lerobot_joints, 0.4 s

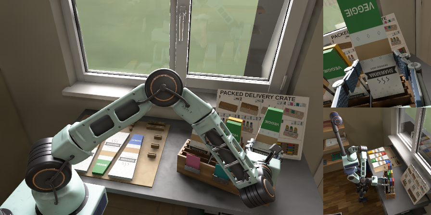R joints 59 55 -36 93 116 86 45, 350 -602 261, 93 -25 -26, -26 -97 0, 75. Torso joints 382. Base. Camera -342 -384 846, 82 18 -55, 21 -98 -1
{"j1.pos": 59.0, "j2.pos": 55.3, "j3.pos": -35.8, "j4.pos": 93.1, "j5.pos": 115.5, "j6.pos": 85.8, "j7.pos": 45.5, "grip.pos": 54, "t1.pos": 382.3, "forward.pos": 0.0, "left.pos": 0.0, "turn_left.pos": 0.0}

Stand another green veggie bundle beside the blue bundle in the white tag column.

{"j1.pos": 59.9, "j2.pos": 62.5, "j3.pos": -34.1, "j4.pos": 91.2, "j5.pos": 119.4, "j6.pos": 86.7, "j7.pos": 41.1, "grip.pos": 52, "t1.pos": 382.8, "forward.pos": -0.1, "left.pos": 0.1, "turn_left.pos": 0.0}
